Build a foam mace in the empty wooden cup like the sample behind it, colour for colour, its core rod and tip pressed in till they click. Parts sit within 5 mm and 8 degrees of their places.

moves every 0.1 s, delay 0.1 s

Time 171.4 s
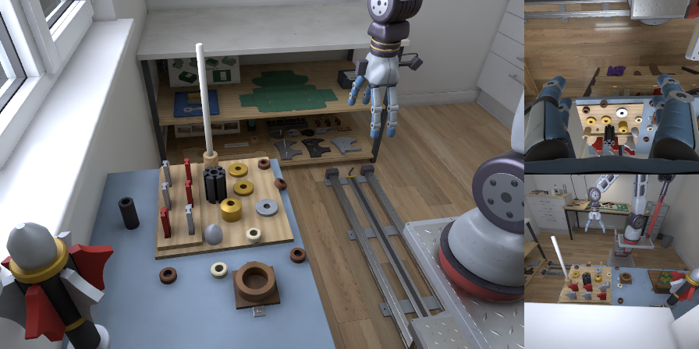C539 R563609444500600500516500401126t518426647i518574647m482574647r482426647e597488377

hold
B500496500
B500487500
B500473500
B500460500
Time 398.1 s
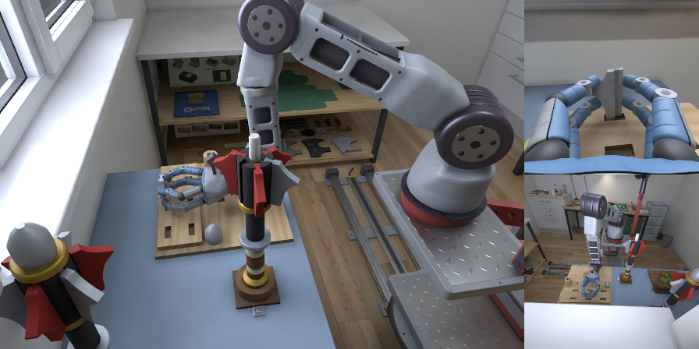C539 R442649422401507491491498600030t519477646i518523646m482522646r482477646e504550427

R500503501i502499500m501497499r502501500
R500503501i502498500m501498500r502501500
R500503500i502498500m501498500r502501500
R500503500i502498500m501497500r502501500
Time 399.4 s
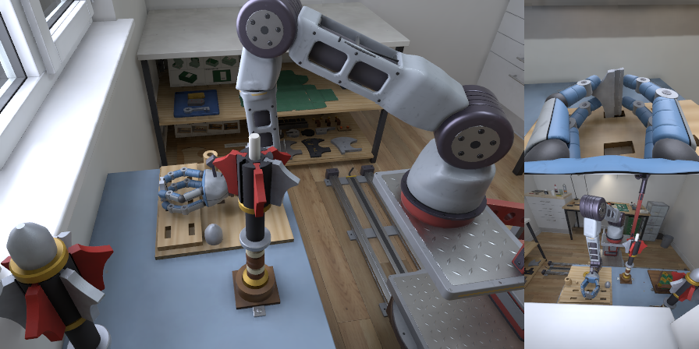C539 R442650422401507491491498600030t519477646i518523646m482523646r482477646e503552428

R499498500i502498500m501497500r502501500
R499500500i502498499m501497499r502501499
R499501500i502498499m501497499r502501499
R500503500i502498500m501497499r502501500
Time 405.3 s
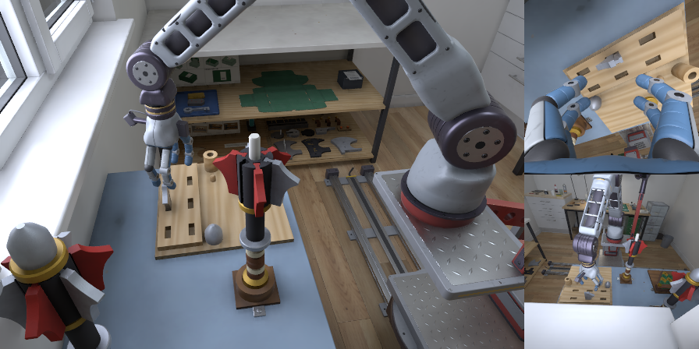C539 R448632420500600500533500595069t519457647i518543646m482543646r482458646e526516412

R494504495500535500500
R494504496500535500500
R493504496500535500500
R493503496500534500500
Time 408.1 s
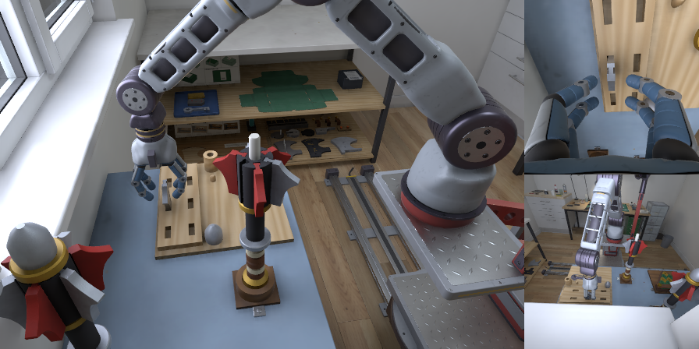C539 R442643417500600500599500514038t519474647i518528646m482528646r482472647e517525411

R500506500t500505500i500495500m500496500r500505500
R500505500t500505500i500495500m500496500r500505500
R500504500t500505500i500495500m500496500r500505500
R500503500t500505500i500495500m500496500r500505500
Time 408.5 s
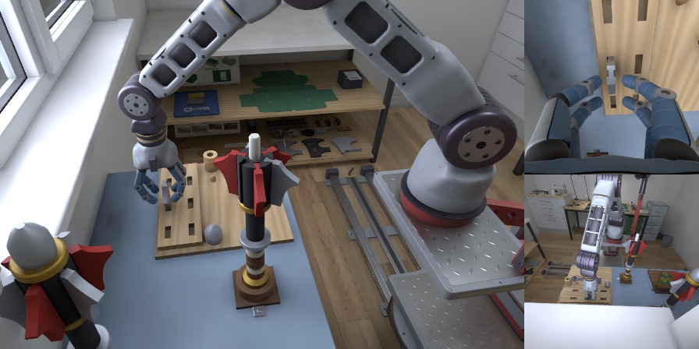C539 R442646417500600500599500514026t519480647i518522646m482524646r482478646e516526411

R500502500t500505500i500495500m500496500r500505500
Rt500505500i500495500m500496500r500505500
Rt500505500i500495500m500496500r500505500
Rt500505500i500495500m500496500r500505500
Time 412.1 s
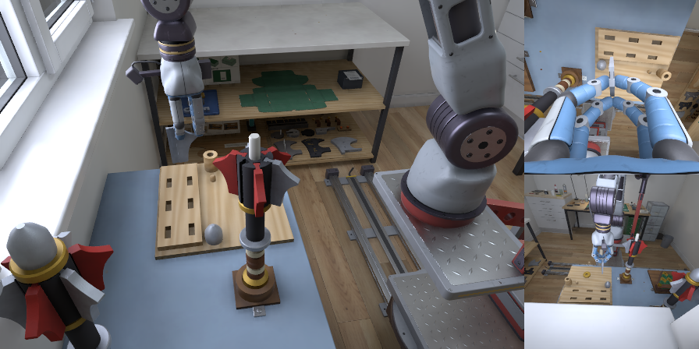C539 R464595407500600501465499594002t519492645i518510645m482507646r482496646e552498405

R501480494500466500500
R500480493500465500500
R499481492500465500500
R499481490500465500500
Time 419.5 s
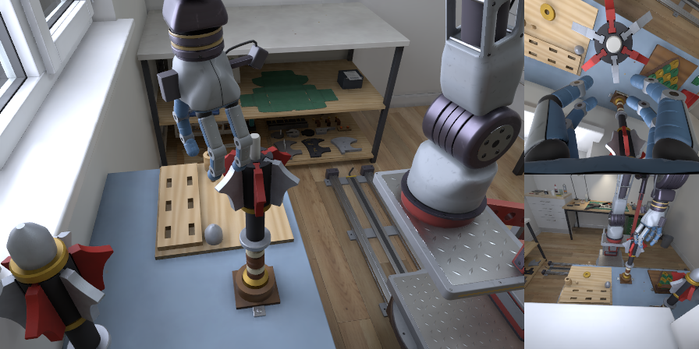C539 R481576360506600504552500415056t519465647i518537647m482533647r482467647e565493391

R483505523505530487500t500489500i500512500m500512500r500488500
R484510526504531486500t500489500i500512500m500512500r500488500
R486513529503530486500t500490500i500511500m500511500r500489500
R487517531501530486500t500494500i500506500
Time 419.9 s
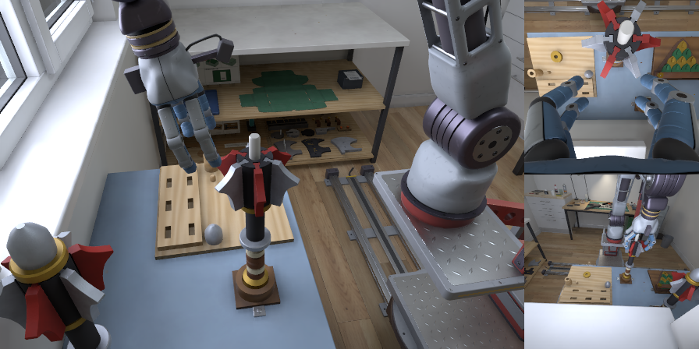C539 R475578370526596503512500401085t519451647i518551647m482547647r482453647e550500391

R489520533499530486500t500498500i500502500
R493525536498530487500i500499500
R496529539497530488500i500498500
R500532541495530489500
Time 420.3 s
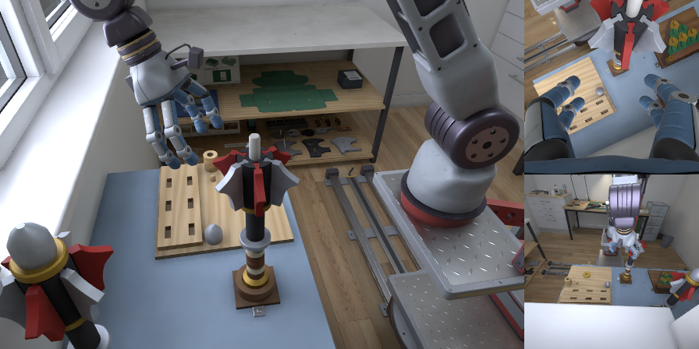C539 R471587384543589486468500405092t519447647i518555647m482553647r482447647e537507398

R503534543494529490500
R507536543494526491500
R510537542494524493500
R512536541494522494500
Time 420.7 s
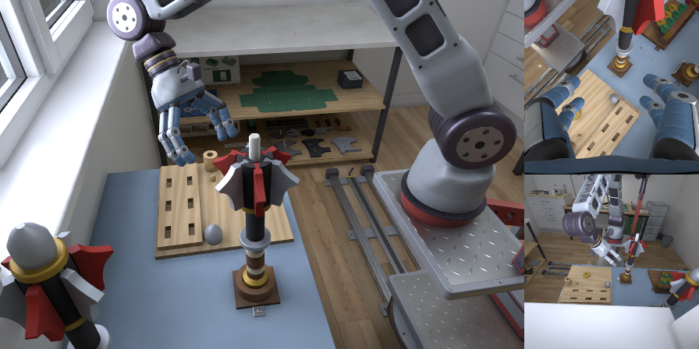C539 R473601401544580460433500426090t519447647i518554647m482553647r482447647e531511412

R513536541494521495500
R514537540494520496500
R515536540495519496500
R515537539494518496500
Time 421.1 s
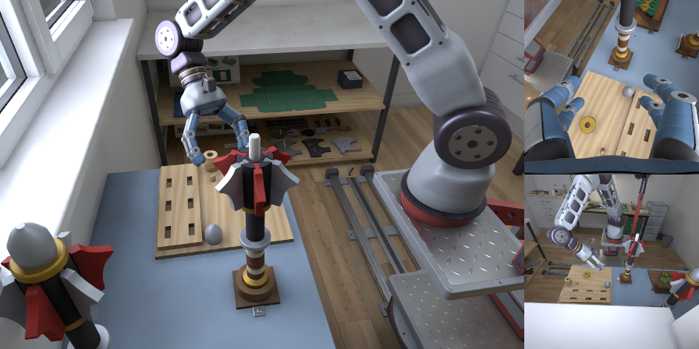C539 R478615416536574443415499447090t519447647i518554647m482553647r482447647e530515427

R515538538494517497500
R515539537494516498500
R514540534494516498500
R511539528495513499500
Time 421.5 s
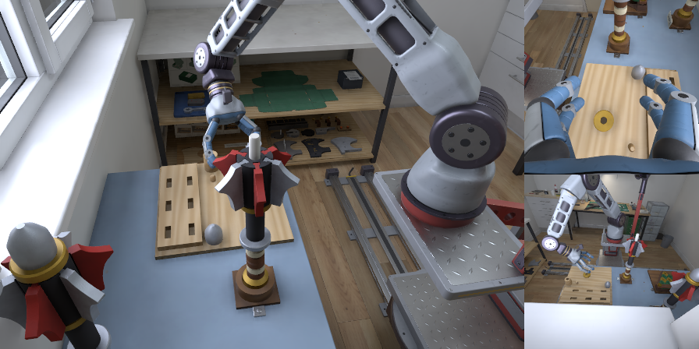C539 R485633433521565427404500473090t519447647i518553647m482553647r482447647e529523443

R508536520497509499500
R504527511499505500500
R502517505500502500500
R500508501
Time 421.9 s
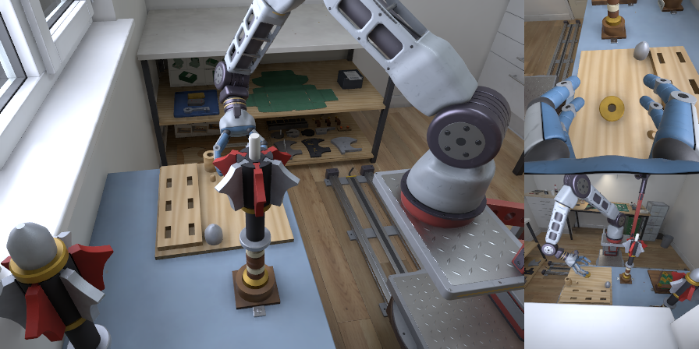C539 R487646441512562422401500485090t519447647i518553647m482553647r482447647e527532455

R500503501500500500500
R500500500
hold
hold
hold
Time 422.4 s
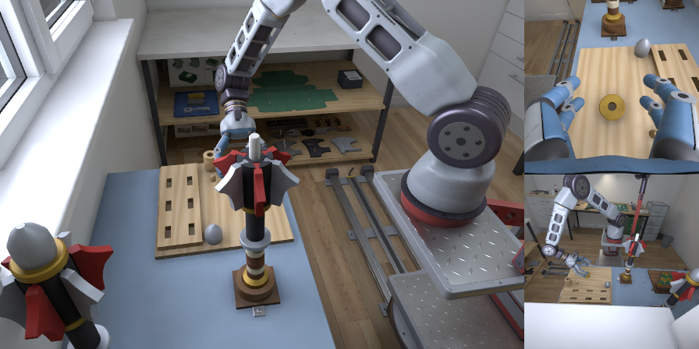C539 R487647441512562422401500485090t519447647i518553647m482553647r482447647e527534456

hold
R500507500t500503500i500497500m500498500r500503500
R500515499t500506500i500494500m500494500r500506500
R500522499t500509500i500491500m500491500r500509500
R500523499t500509500i500489500m500489500r500511500
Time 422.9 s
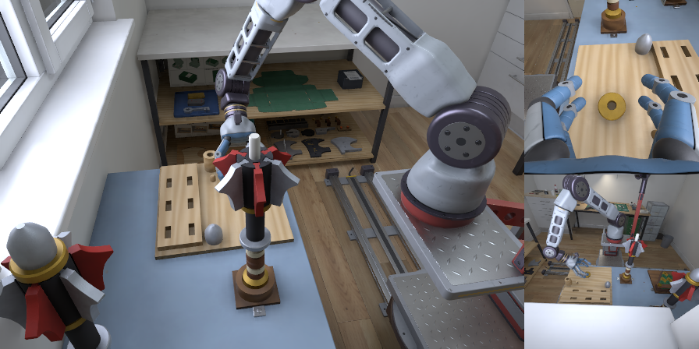C539 R487651441512562422401500485082t519451647i518550647m482549647r482451647e526536457

R500520500t500507500i500489500m500489500r500511500
R500514500t500505500i500489500m500489500r500510500
R501507500t500504500i500495500m500495500r500505500
Rt500504500i500495500m500496500r500504500
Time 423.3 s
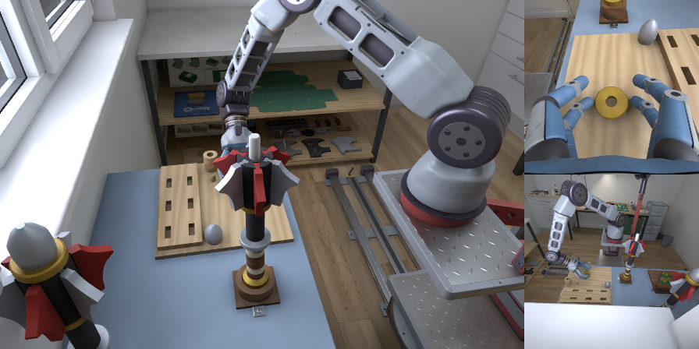C539 R487659440512561422401500485061t519460647i518537647m482536647r482463647e523542459

Rt500505500
Rt500502499i500496499m500496499r500504499
Rt500502499i500495499m500494499r500506499
R500498500t500503500i500494499m500492499r500508499
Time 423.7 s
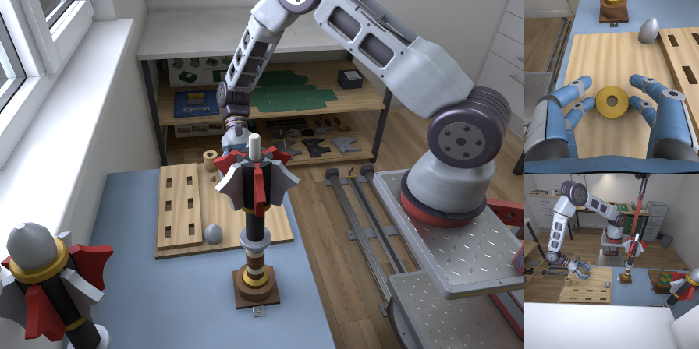C539 R488659440512562422401500485052t519465646i518533646m482535647r482466647e523542459

R499495500t500503500r500507499
R500485500t500501501i500503501m500499500r500501500
R500477500t500499500i500505501r500499500
R500475500r500499500
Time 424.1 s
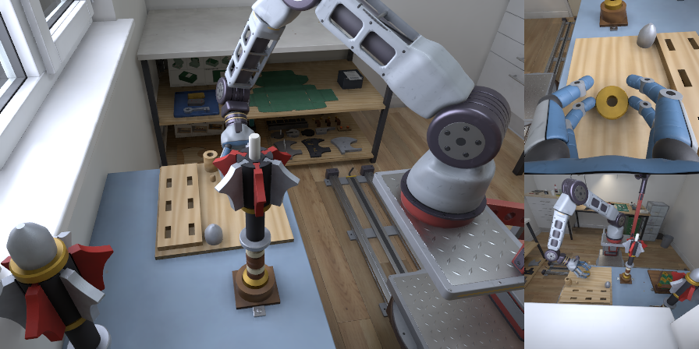C539 R488654440512562422401500485047t519467647i518530646m482534647r482466647e524540458

R500479500r500501500
R500487500
hold
hold
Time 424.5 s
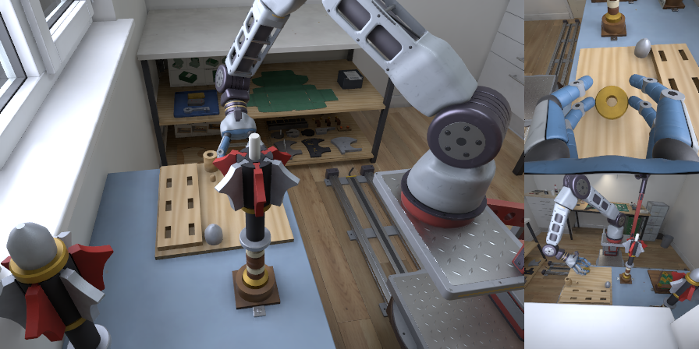C539 R488647440512562422401500485051t519466646i518533647m482534647r482465647e527534456

Rm500499499r500502500
R500499500
R500494500
R500487499
R501474495r500502500
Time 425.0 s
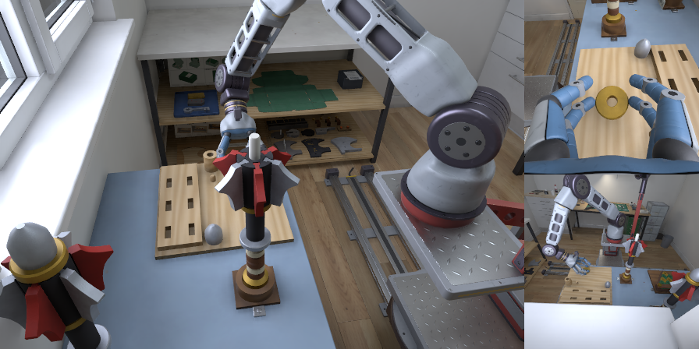C539 R488646440512562422401500485051t519466646i518533647m482534646r482466647e527533456

R502463489500501500500
R503455482
R503452477500501500500
R504451473500501500500m500498500r500502499
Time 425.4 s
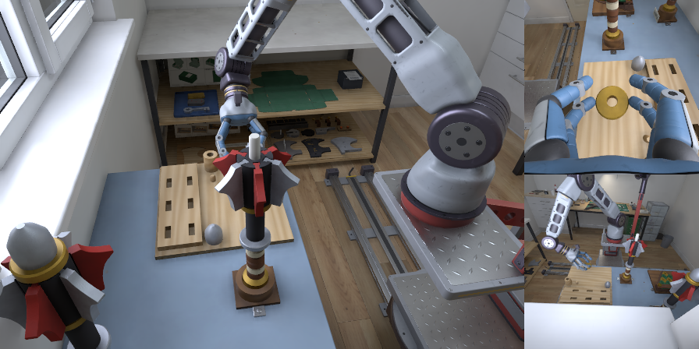C539 R488632436511562422401500486051t519466646i518533647m482534646r482466647e533523450

R505451471500501500500
R504452469500501500500
R504453468500502500500
R505454468m500498501
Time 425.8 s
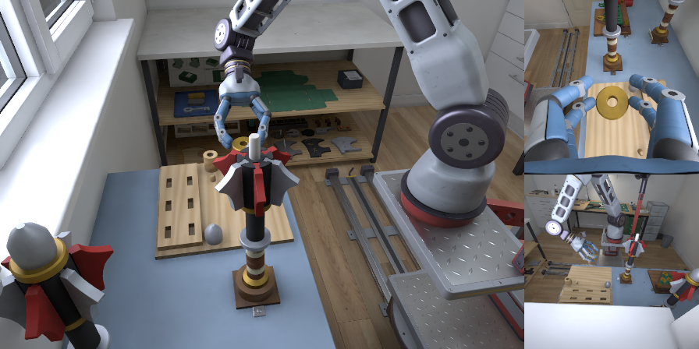C539 R490612424510563423401500487051t519466646i518533647m482534646r482467646e543508437

R505454467499501500500
R505454467499501500500r500501500
R505454467500502499500
R505455467
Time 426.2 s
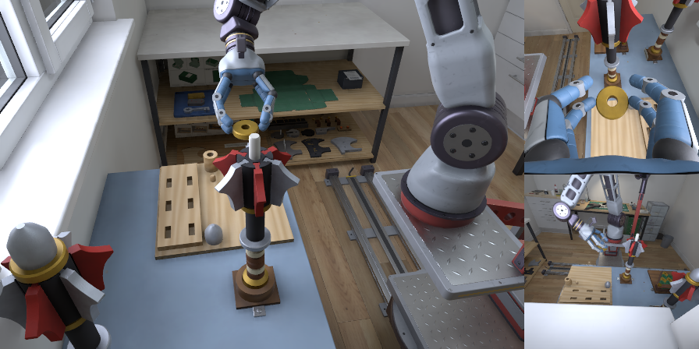C539 R492592410508563422401500490051t519466646i518533647m482534647r482467646e556498425

R505456465499501500500m500498499
R505458463499502500500
R505460462r500501501
R504467462500501500500
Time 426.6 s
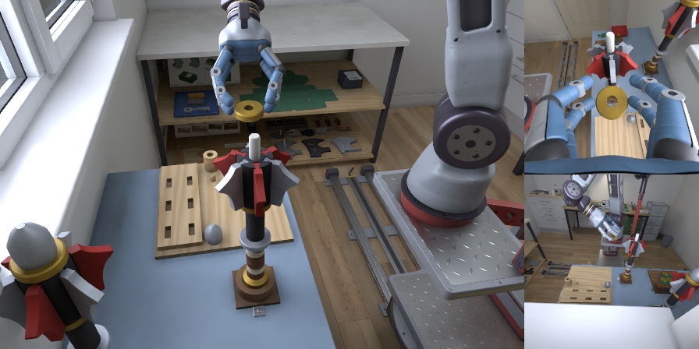C539 R494574395506563423400500492051t519466646i518533647m482533647r482466646e569492415

R504476464
R503487472r500502500
R501495482
R500500492499501500500
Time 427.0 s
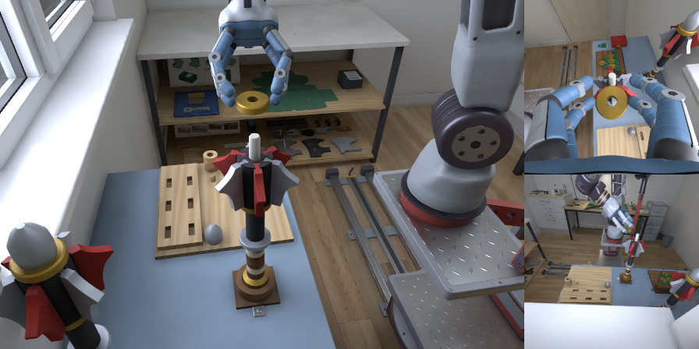C539 R496563381506563423400500493051t519466646i518533647m482533647r482466647e578489409

Rr500502499
R500500500
hold
hold
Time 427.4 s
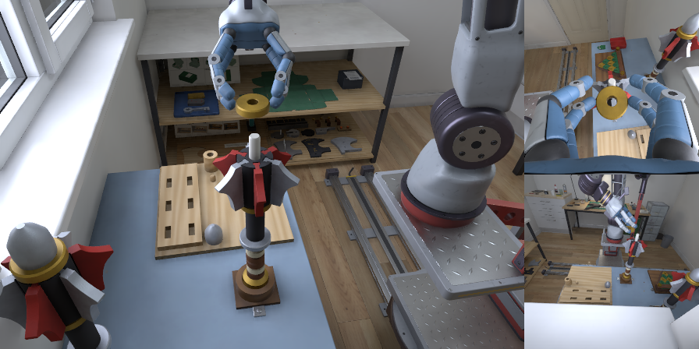C539 R495563378505563422400500494051t519466646i518533647m482533647r482467647e578489409

hold
Rm500499500
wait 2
R501500488r500501500
R502501477501500500500
R503502472
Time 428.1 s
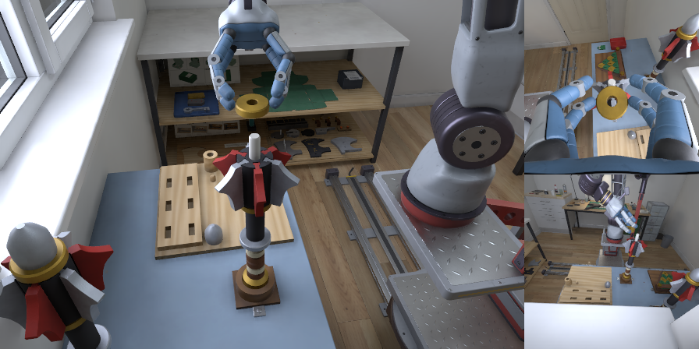C539 R496563377505563422400500494051t519466646i518533647m482533647r482467647e579489409

R502503476
R501505483
R501507491m500499499
R501508496
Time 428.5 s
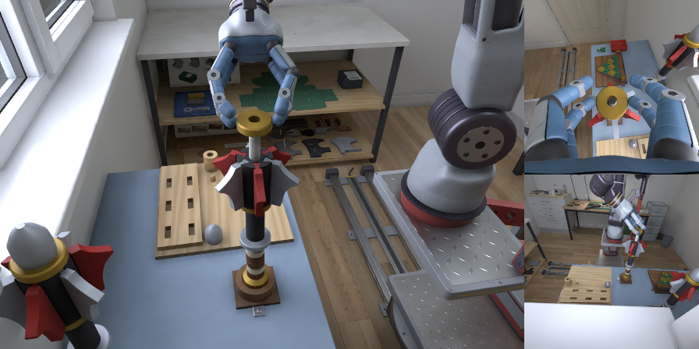C539 R496564367505563423400500494051t519466646i518533647m482533647r482467647e580489407

R500509499
R499512500r500501500
R500514500
R500514500
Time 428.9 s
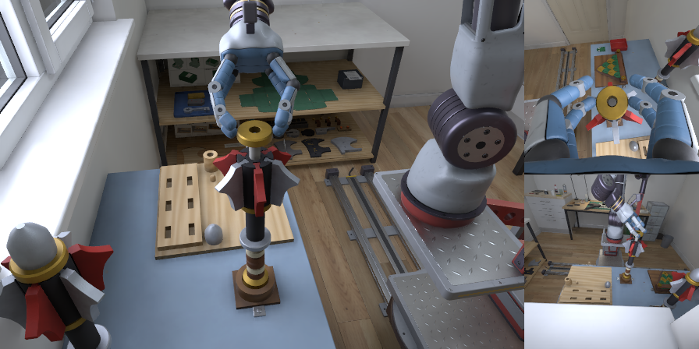C539 R496568366505563423400500494051t519466646i518533647m482534646r482467647e578489406

R500514500m500500501r500500499
R500513500
R500510500
R500506500m500498500r500501500
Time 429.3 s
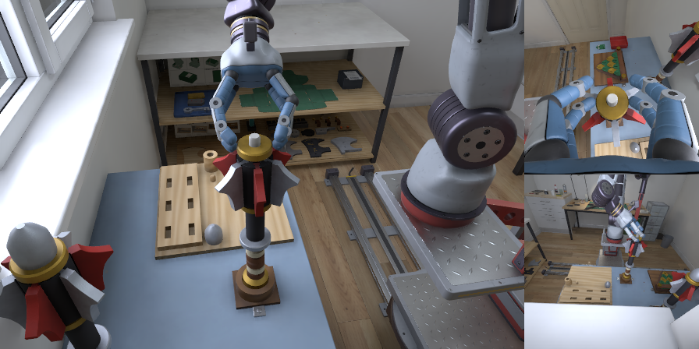C539 R496574366505563423400500494051t519466646i518533647m482535647r482466646e576489407

hold
Rr500501501
hold
hold
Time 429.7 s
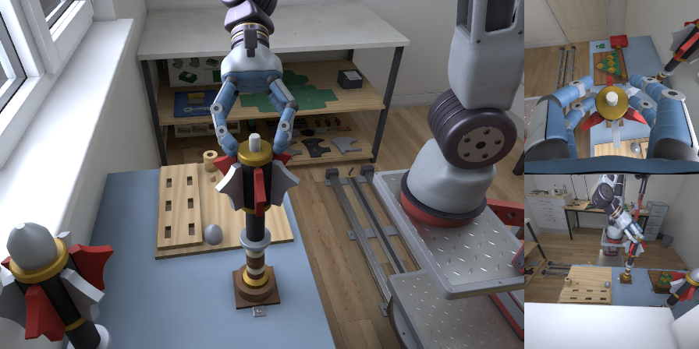C539 R496576366505563423400500494051t519466646i518533647m482534647r482466646e575490407

hold
Rt500498500i500503500m500501500r500499500
R500500501t500494500i500506500m500505500r500494500
R499497505i500506500m500507499r500493500
R499493511m500505500r500495500
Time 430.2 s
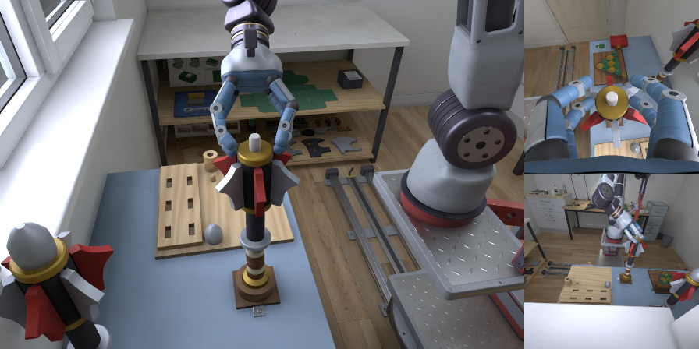C539 R496576366505563423400500494056t519464646i518536647m482535647r482464647e575490407

R499485519r500498500
R498481526501499500500
R498491529504498500500
R497507528507497501500
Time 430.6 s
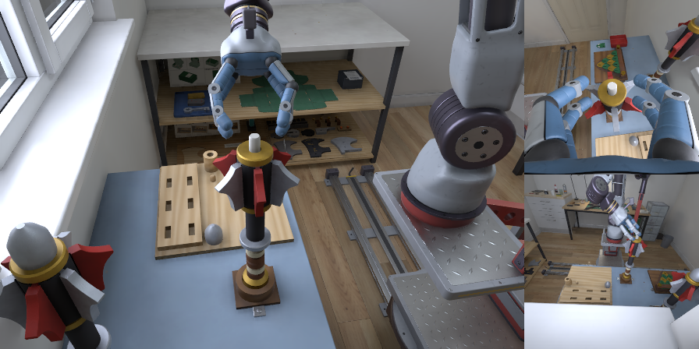C539 R496570373505564423400500493063t519460646i518539647m482540647r482460647e577489408

R496525528511497501500
R494537528514496501500
R491545527514496501500
R488547525514497502500
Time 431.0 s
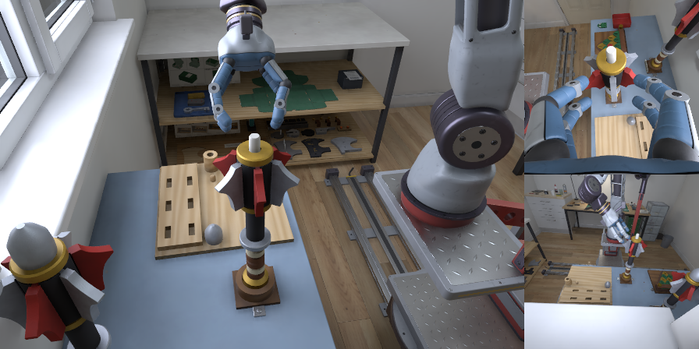C539 R494579386508574433401500489063t519460646i518540647m482541647r482460647e572490410

R485549522514498502500
R483549519515498502500
R480550516516499502500
R479549512517500503500
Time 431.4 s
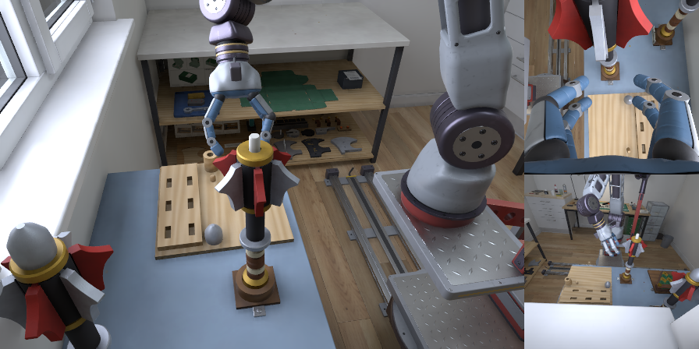C539 R488600396508586450401501485063t519460646i518540647m482541647r482460647e561494412

R478548507518500504500
R478547503519500504500
R479547499520500503500
R481546497520500503500
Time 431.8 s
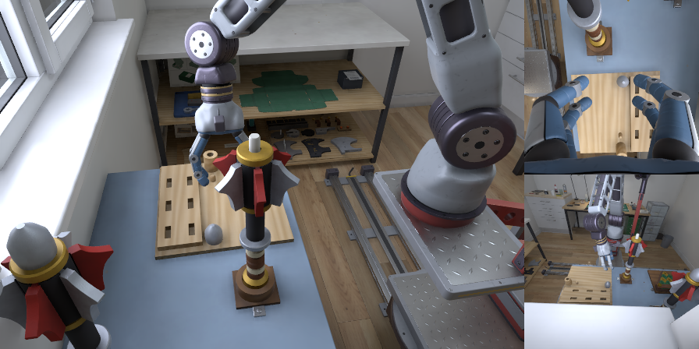C539 R479621400505596473401500485063t519460646i518540647m482540647r482460647e548500410

R485544495517500503500
R489540495513500503500
R494530497508500502500
R498519499504500501500
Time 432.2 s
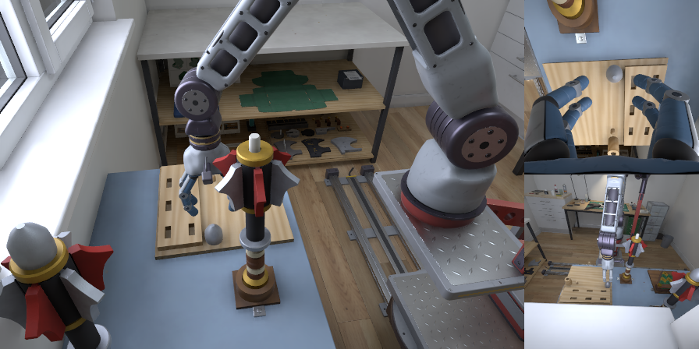C539 R472639399501600497401501485063t519460646i518540647m482540647r482460647e536508403

R500508500
hold
hold
hold
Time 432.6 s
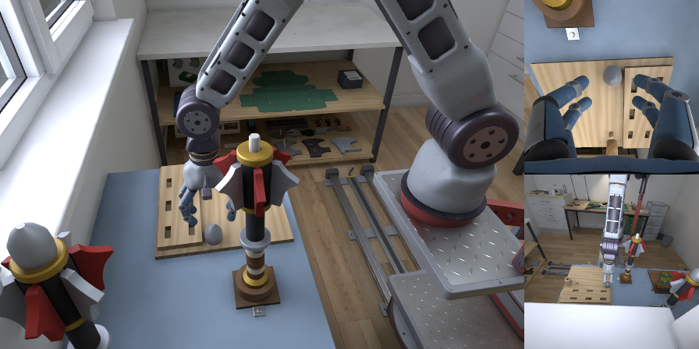C539 R472644399500600500401500485063t519460646i518540647m482540647r482460647e533510402

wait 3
R500510499t500503500i500496500m500497500r500503500
R499519499t500507500i500493500m500493500r500507500
R499526499t500510500i500490500m500490500r500510500
R499526499t500511500i500489500m500489500r500511500
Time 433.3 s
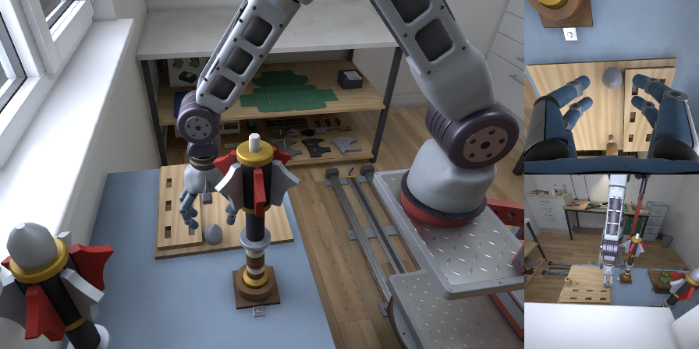C539 R471648399501600500401501485057t519463646i518537647m482538647r482462647e530512402

R500523499t500511500i500488500m500488500r500512500
R500516500t500511500i500488500m500488500r500512500
R500508500t500507500i500493500m500489500r500511500
Rt500504499i500494498m500494498r500506498
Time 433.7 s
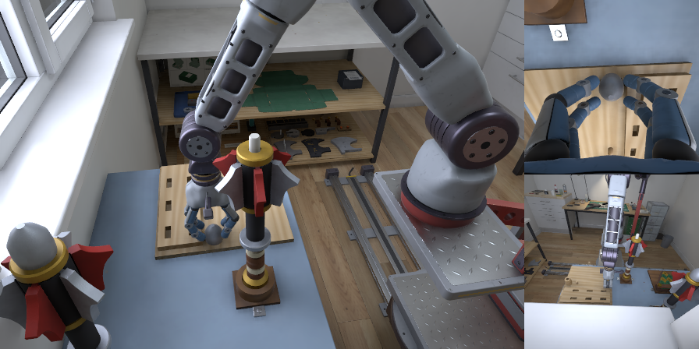C539 R471657399500600500401500485030t519477647i518523647m482524647r482476647e524517401

Rt500501500i500498500m500499500r500502500
Ri500499500m500498500r500502500
Rt500503499i500495499m500494499r500506499
R500498500
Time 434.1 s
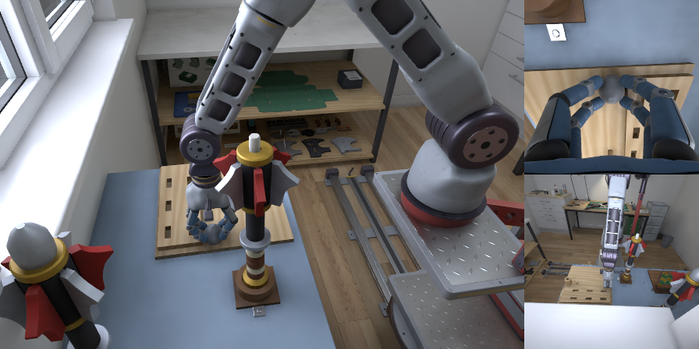C539 R471658399500600500401500485023t519480646i518520647m482520647r482481647e524518401

R500494500t500503499r500506498
R500485500
R500478500
R500475500r500504499
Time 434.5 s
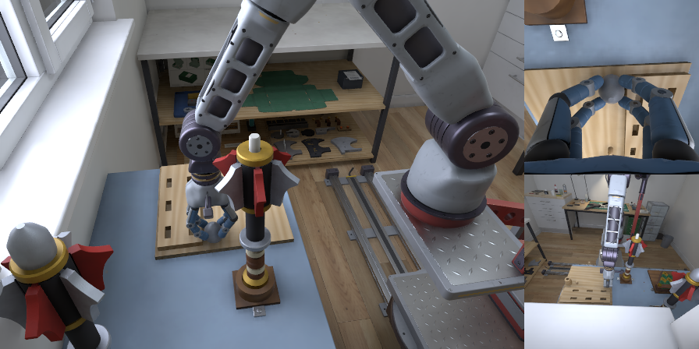C539 R471655399500600500401500485020t519482646i518518646m482518647r482483646e526516401

R500479500
R500487500
hold
hold
